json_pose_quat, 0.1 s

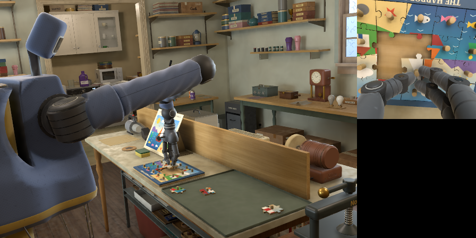R 732 125 57, 0 1 -100, 16 99 1, 1, tips 0 -13 176, 15 13 178, -15 7 177. Base. Camera -372 -1386 656, 60 78 -20, 78 -62 -8
{"arm": {"position": [0.732, 0.125, 0.057], "rotation": [0.003, -0.078, -0.997, -0.006], "gripper": 0.001, "thumb": [0.000, -0.013, 0.176], "index": [0.015, 0.013, 0.178], "middle": [-0.015, 0.007, 0.177]}, "base": [0.000, 0.000, 0.000]}

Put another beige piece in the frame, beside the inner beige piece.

{"arm": {"position": [0.733, 0.125, 0.054], "rotation": [0.000, -0.078, -0.997, -0.008], "gripper": 0.000, "thumb": [0.000, -0.009, 0.174], "index": [0.015, 0.008, 0.176], "middle": [-0.015, 0.008, 0.177]}}
